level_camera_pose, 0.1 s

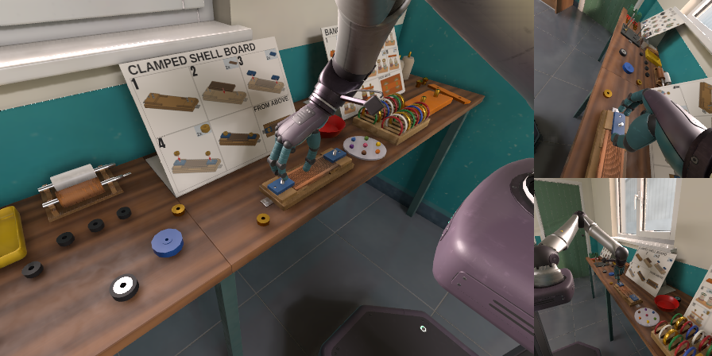R 67 359 464, 0 100 1, -91 0 -42, 43, tips 15 18 125, 24 76 125, 6 76 126, -10 40 66, -21 39 60. Base. Camera 446, 1 64 77, 100 -2 0
R517590366500600501409500458043t500500500i500500500m500500500r500500500l500500500 B500500500

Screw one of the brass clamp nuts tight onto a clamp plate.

R505593353500600500442500419044i500499500
